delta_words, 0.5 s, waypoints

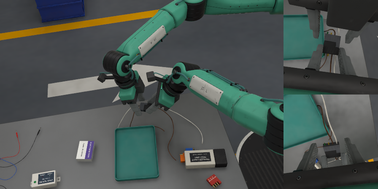R -71 919 742, 26 96 -4, 15 0 99, 56. L -33 918 736, -57 82 9, 16 0 99, 32. Camera 1843, -5 76 65, 100 7 0

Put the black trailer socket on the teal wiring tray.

R left 15 up 20 away 15 tipaway 0 L left 6 down 6 near 18 close 10
